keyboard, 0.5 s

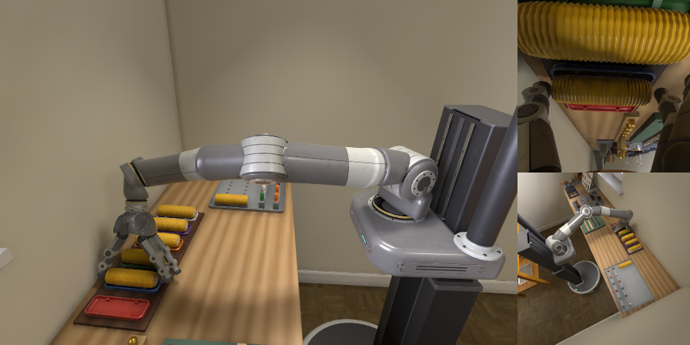R -353 609 613, -5 91 -42, 99 0 -11, 152, tips 0 -90 177, 30 115 165, 0 88 178, -30 117 164. Base. Camera 660, 0 43 90, 100 -1 0

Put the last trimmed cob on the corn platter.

> d9 r36 w15 index 0 4 -3 ring 0 4 -3
